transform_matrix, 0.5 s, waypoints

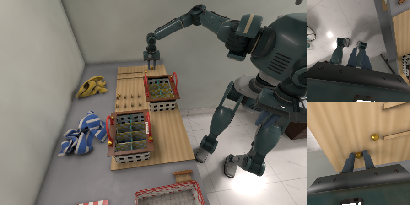R -15 -704 22, -1 0 -100, 61 -79 0, 28. L 338 -53 204, 0 0 -100, -2 -100 0, 14. Base. Camera 786 -228 614, -60 -35 -72, -50 87 0
right matrix: 0.794 0.608 -0.008 -0.015 0.608 -0.794 0.000 -0.704 -0.007 -0.005 -1.000 0.022; gripper: 0.028
left matrix: 1.000 -0.021 -0.001 0.338 -0.021 -1.000 -0.003 -0.053 -0.001 0.003 -1.000 0.204; gripper: 0.014
base: 0.000 0.000 0.000

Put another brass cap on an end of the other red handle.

right matrix: 0.799 0.601 -0.007 -0.015 0.601 -0.799 0.003 -0.704 -0.003 -0.007 -1.000 0.022; gripper: 0.000
left matrix: 1.000 -0.014 -0.005 0.338 -0.014 -1.000 0.005 -0.053 -0.005 -0.004 -1.000 0.204
base: 0.000 0.000 0.001
